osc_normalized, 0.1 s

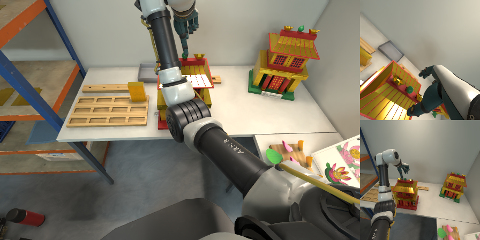R 610 -257 382, -7 -20 -98, 95 -32 0, 88, tips 15 -6 124, 23 96 126, 6 99 125, -10 40 66, -21 39 60. Base. Camera 84 -30 692, 56 -23 -79, -36 -93 1

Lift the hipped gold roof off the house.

[0.000, -0.002, -0.028, 0.000, 0.000, 0.000, -0.44, 0.000, 0.029, 0.001, 0.006, -0.033, 0.001, 0.000, -0.030, 0.000, 0.000, 0.000, 0.000, 0.000, 0.000, 0.000, 0.000, 0.000, 0.000]
